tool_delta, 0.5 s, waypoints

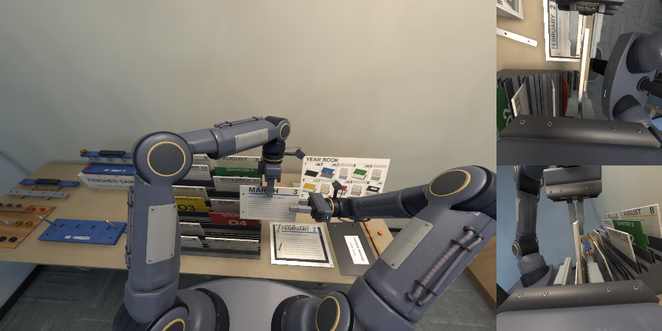R 156 522 325, -100 0 6, 5 34 94, 28. L 75 476 348, -2 94 -34, -6 -34 -94, 5. Base. Camera 1594, 0 70 71, 100 0 0

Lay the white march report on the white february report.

R499500500500500500472 L500500500500500500495 B500500500
